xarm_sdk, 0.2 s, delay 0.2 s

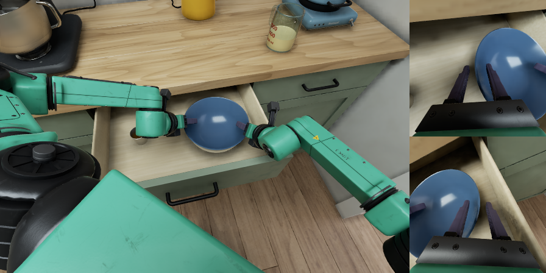R 525 134 802, 52 51 -69, 41 -86 -32, 40. L 439 317 794, 67 3 -74, 40 -86 32, 40. Camera 112 39 1364, 45 29 -84, 54 -84 0
right.set_servo_cartesian([525.2, 134.3, 801.5, -155.0, -40.5, 8.5])
right.set_gripper_position(421)
left.set_servo_cartesian([438.8, 316.5, 794.4, 156.5, -36.1, 39.4])
left.set_gripper_position(428)

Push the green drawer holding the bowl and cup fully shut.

right.set_servo_cartesian([523.3, 132.0, 808.3, -154.9, -40.5, 8.5])
left.set_servo_cartesian([434.7, 316.2, 806.6, 156.5, -36.1, 39.4])
